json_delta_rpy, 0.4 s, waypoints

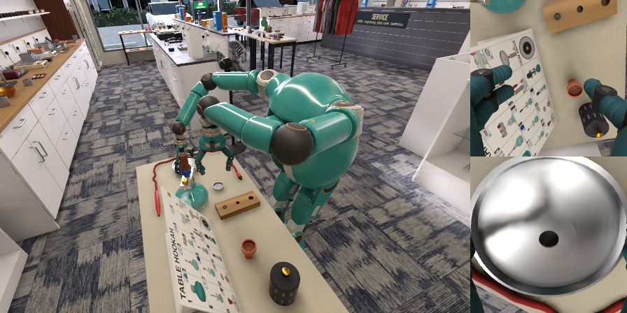R 487 -393 31, 1 0 -100, 70 72 0, 126, tips 0 -83 140, 12 83 141, -12 83 141. L 443 76 314, 1 1 -100, -95 32 -1, 74, tips 0 46 146, 12 -45 146, -12 -45 147. Base. Camera 614 698 818, -30 -76 -58, -92 40 -4

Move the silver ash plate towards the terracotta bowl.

{"right": {"position": {"x": -56.1, "y": 59.3, "z": 24.8}, "rotation": {"roll": 0.0, "pitch": -0.1, "yaw": -0.2}, "thumb": {"thumb_x": 0.0, "thumb_y": 26.0, "thumb_z": 8.6}, "index": {"index_x": 0.0, "index_y": -21.1, "index_z": 7.9}, "middle": {"middle_x": 0.0, "middle_y": -21.1, "middle_z": 7.9}}, "left": {"position": {"x": -1.1, "y": -0.6, "z": -0.6}, "thumb": {"thumb_x": 0.0, "thumb_y": 0.3, "thumb_z": 0.0}, "index": {"index_x": 0.0, "index_y": -0.2, "index_z": 0.3}, "middle": {"middle_x": 0.0, "middle_y": -0.2, "middle_z": 0.3}}, "base": {"forward": -0.7, "left": -0.3, "turn_left": 0.0}}
